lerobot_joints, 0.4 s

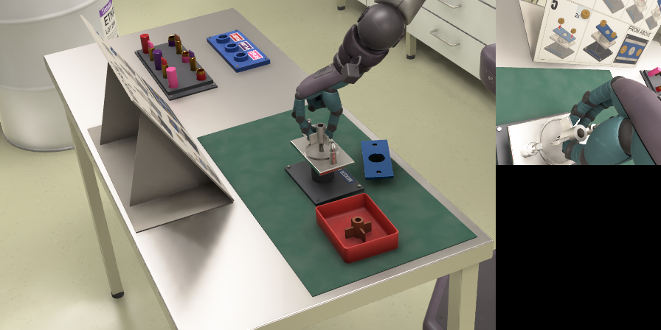R joints -14 25 -6 107 -51 34 91, 556 -1 112, 0 0 -100, 74 -68 0, 17, tips 15 29 124, 23 60 125, 6 62 125, -10 42 56, -22 41 51. Torso joints 671. Base. Camera 1104 1179 903, -27 -79 -55, -92 38 -10
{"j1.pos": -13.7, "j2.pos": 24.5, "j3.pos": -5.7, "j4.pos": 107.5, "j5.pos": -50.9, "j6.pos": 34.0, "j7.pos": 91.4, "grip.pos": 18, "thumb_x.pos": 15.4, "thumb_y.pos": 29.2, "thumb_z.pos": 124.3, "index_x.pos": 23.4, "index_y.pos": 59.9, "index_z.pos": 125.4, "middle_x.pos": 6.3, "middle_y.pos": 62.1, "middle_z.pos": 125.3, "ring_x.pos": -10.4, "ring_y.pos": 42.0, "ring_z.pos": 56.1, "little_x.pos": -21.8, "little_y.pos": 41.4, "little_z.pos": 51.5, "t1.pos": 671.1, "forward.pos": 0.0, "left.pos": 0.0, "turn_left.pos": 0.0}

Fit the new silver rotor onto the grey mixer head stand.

{"j1.pos": -14.8, "j2.pos": 26.7, "j3.pos": -7.1, "j4.pos": 108.1, "j5.pos": -53.2, "j6.pos": 31.8, "j7.pos": 94.7, "grip.pos": 2, "thumb_x.pos": 17.4, "thumb_y.pos": 50.9, "thumb_z.pos": 117.3, "index_x.pos": 22.1, "index_y.pos": 48.7, "index_z.pos": 121.6, "middle_x.pos": 6.2, "middle_y.pos": 51.7, "middle_z.pos": 121.2, "ring_x.pos": -10.2, "ring_y.pos": 41.8, "ring_z.pos": 56.4, "little_x.pos": -21.2, "little_y.pos": 41.0, "little_z.pos": 51.9, "t1.pos": 671.1, "forward.pos": 0.1, "left.pos": 0.0, "turn_left.pos": 0.0}
